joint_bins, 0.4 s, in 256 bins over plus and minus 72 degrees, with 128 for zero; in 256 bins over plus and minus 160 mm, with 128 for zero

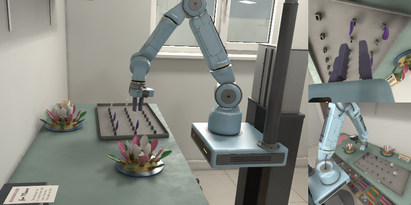R joints 18 22 18 126 -16 35 58, 465 -15 131, 7 4 -100, 88 47 9, 19. Torso joints 473. Base. Camera 580 1236 508, -15 -95 -27, -99 14 4

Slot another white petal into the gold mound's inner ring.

148 132 121 121 132 128 120 67 128 128 128 128
